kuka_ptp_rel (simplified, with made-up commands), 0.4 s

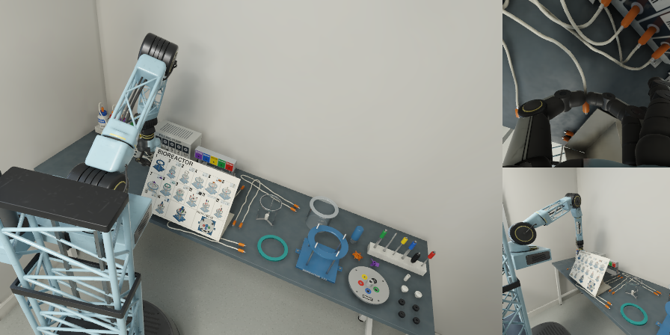R joints 5 54 19 107 132 -27 -60, 683 89 873, 3 -7 -100, 36 -93 8, 0, tips 0 -13 159, 30 111 167, 0 9 160, -30 112 167. Torso joints 648. Base. Camera -588 -432 2015, 78 1 -62, 15 -97 17

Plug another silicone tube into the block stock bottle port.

PTP_REL {A1 -7.96, A2 -3.95, A3 -0.07, A4 -1.65, A5 -14.61, A6 -9.19, A7 11.04}
GRIP(0.2)
SET_index({index_x 0.0, index_y 5.8, index_z -4.7})
SET_ring({ring_x 0.0, ring_y 2.7, ring_z -2.5})
